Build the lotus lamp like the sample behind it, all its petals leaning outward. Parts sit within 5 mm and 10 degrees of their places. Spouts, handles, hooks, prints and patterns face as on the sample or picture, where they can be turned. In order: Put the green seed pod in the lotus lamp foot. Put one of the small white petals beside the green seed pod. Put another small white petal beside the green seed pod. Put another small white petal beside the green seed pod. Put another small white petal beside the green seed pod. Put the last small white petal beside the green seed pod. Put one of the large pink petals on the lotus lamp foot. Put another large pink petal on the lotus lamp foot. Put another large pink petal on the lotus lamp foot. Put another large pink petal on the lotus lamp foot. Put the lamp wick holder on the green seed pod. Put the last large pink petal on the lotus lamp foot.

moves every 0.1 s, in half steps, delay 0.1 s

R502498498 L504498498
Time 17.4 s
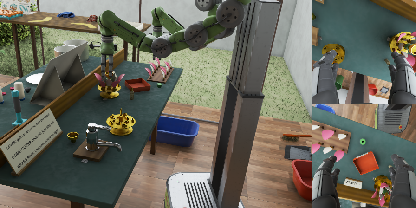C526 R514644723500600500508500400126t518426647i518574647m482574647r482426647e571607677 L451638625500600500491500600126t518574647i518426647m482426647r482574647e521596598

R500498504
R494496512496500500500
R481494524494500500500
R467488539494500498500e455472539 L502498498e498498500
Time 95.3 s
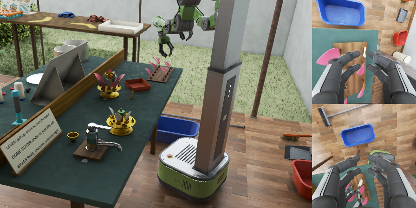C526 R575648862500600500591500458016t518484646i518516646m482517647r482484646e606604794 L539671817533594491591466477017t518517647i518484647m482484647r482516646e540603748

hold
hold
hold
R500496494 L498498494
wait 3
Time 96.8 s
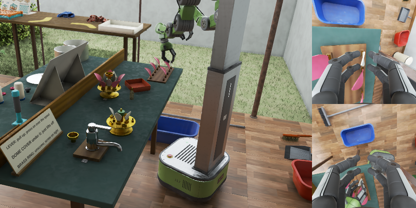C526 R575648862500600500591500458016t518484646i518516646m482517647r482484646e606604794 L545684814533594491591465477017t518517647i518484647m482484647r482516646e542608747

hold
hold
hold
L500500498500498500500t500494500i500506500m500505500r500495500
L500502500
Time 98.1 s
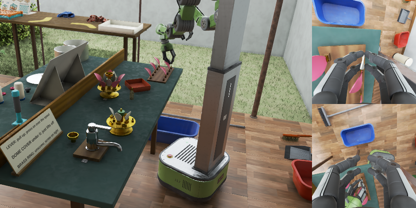C526 R575648862500600500591500458016t518484646i518516646m482517647r482484646e606604794 L545683814534594493591466478000t518507647i518493647m482492647r482508647e543609746

L471418475494486502500i500529482r500473483
L457420461492476504500i500528483m500527484r500474484
L443430449490468506500
L437444441488464506500
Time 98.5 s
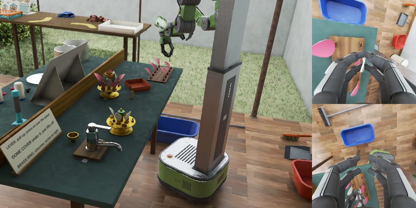C526 R575648862500600500591500458016t518484646i518516646m482517647r482484646e606604794 L540668811533594494594467488000t519504645i518497645m482493646r482506646e542606741

L435460439486462506500
L435468439486462506500
L437476439486462506500
L437478439488460506500
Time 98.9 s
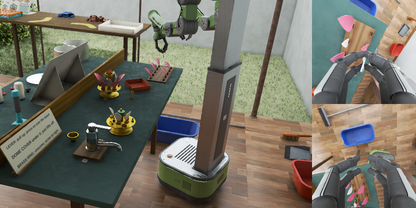C526 R575648862500600500591500458016t518484646i518516646m482517647r482484646e606604794 L526659799530595495594471515000t519505646i518496646m482493646r482506646e539604733

L437484439488460508500
L437486439488462508500
L437488439488462508500
L437490439490460508500
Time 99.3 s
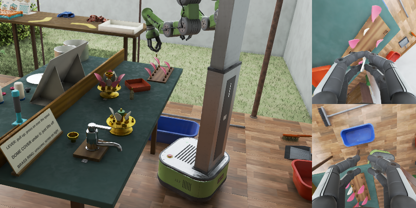C526 R575648862500600500591500458016t518484646i518516646m482517647r482484646e606604794 L513655788527596495588477543000t519505646i518496646m482493646r482506646e538603726

L439492439490460508500
L441492437490462506500
L443492435490462506500
L444492433492462508500
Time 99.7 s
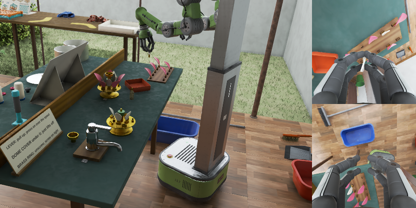C526 R575648862500600500591500458016t518484646i518516646m482517647r482484646e606604794 L500653776524597496573484567000t519505646i518496646m482493646r482506646e536602720

L446492433492462508500
L448494431492462508500
L450494429492460508500
L452494427492460510500
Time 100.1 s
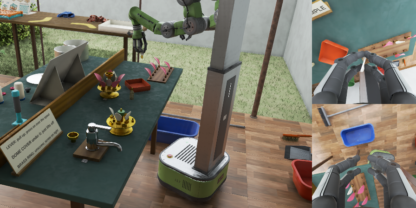C526 R575648862500600500591500458016t518484646i518516646m482517647r482484646e606604794 L488652762520598497552491585000t519505646i518496646m482493646r482506646e535601715

L454494425492462508500
L456496423492462508500
L456496419494460508500
L458498417494460508500
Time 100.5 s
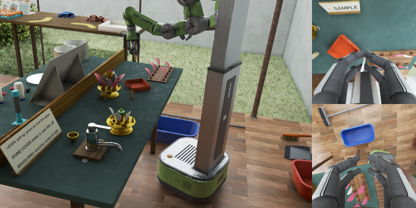C526 R574648862500600500591500458016t518484646i518516646m482517647r482484646e606604794 L478651748515599498527498596000t519505646i518496646m482493646r482506646e534602711

L462498415494462508500
L464498413494462510500
L466498409494462510500
L466498405496460510500
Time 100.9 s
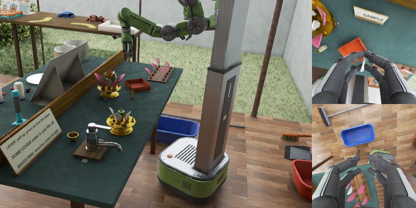C526 R574648862500600500591500458016t518484646i518516646m482517647r482484646e606604794 L469651731511599498499502600000t519505646i518496646m482493646r482506646e534603706

L470498401496460508500
L472498397496460508500
L476500395496462508500
L480502394496462510500
